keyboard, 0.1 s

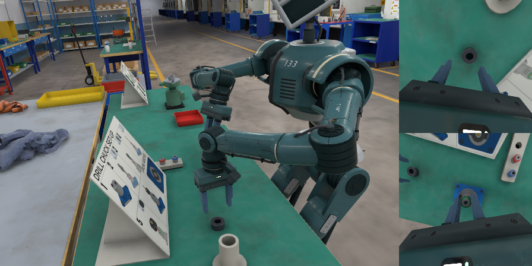R 6 439 1000, -28 94 -21, -59 0 80, 24. L 13 541 745, 1 100 0, -94 1 -35, 63. Base. Camera 1406, -3 39 92, 100 7 0

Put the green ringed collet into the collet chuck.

R> a1 f4 x24
